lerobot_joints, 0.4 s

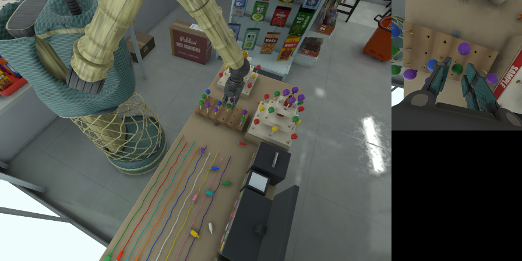R joints 144 4 1 110 -8 -35 126, 706 -240 939, 0 0 -100, 85 -52 0, 34. Torso joints 602. Base. Camera 456 -845 1704, 6 51 -86, 100 -9 2
{"j1.pos": 143.7, "j2.pos": 4.2, "j3.pos": 1.3, "j4.pos": 109.5, "j5.pos": -7.6, "j6.pos": -34.6, "j7.pos": 126.3, "grip.pos": 30, "t1.pos": 602.1, "forward.pos": 0.0, "left.pos": 0.0, "turn_left.pos": 0.0}

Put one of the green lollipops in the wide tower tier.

{"j1.pos": 142.0, "j2.pos": 4.0, "j3.pos": 1.1, "j4.pos": 109.6, "j5.pos": -7.4, "j6.pos": -32.7, "j7.pos": 126.1, "grip.pos": 30, "t1.pos": 602.1, "forward.pos": -0.1, "left.pos": 0.0, "turn_left.pos": 0.0}
